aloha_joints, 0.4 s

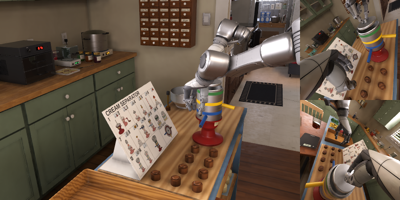R joints 62 25 -44 123 58 -91 32, 534 63 330, 0 0 -100, 50 86 0, 2, tips 16 37 134, 17 63 136, 7 47 72, -11 45 64. L joints 78 97 -92 135 73 -32 23, 528 310 270, 0 1 -100, -76 64 0, 39, tips 14 -23 134, 26 -79 136, 7 -79 135, -11 -43 71. Torso joints 809. Base. Camera 267 1254 679, 41 -84 -35, -90 -43 -2
[1.353, 1.691, -1.604, 2.352, 1.281, -0.556, 0.409, 0.38, 0.014, -0.023, 0.134, 0.026, -0.079, 0.136, 0.007, -0.079, 0.135, -0.011, -0.043, 0.071, 1.089, 0.431, -0.772, 2.139, 1.017, -1.592, 0.558, 0.02, 0.016, 0.037, 0.134, 0.017, 0.063, 0.136, 0.007, 0.047, 0.072, -0.011, 0.045, 0.064, 0.809, 0.000, 0.000, 0.000]

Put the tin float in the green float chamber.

[1.353, 1.691, -1.604, 2.352, 1.282, -0.555, 0.408, 0.38, 0.014, -0.023, 0.134, 0.025, -0.078, 0.135, 0.007, -0.079, 0.135, -0.011, -0.043, 0.070, 1.072, 0.430, -0.784, 2.140, 0.997, -1.579, 0.551, 0.00, 0.016, 0.043, 0.133, 0.018, 0.058, 0.133, 0.007, 0.047, 0.072, -0.011, 0.045, 0.064, 0.809, 0.000, 0.000, 0.000]
